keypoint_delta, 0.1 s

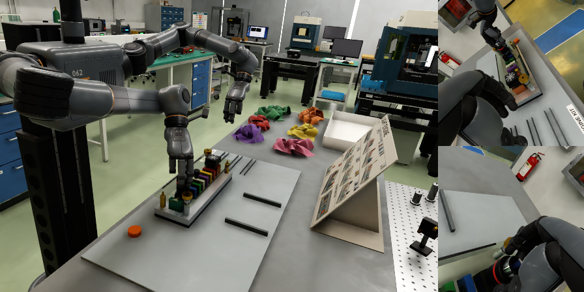R -67 422 735, 0 100 -1, 22 0 -98, 44, tips 17 16 123, 26 77 124, 6 76 124, -13 41 60. L 72 357 1093, 0 100 0, 28 0 96, 38, tips 17 -19 123, 26 -74 124, 6 -74 125, -13 -40 67. Base. Camera 545, 3 40 92, 100 -7 0

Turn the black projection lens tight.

R499500498478499497525500507t500499500i500501500m500501500r500499505 L499500499t500500500i501500500m500500500r500500500 B500500500
